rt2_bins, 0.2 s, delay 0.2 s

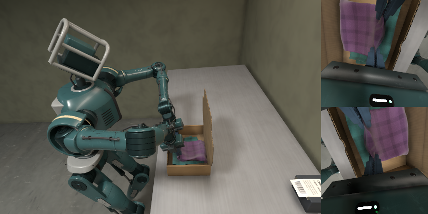R 429 -37 59, 28 19 -94, 96 -1 28, 4. L 428 53 57, 28 -20 -94, -96 2 -29, 4. Base. Camera 473 -742 828, -12 82 -56, 99 7 -11

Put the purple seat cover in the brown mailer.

0 127 128 127 128 128 128 255 128 128 127 127 129 128 255 128 128 128
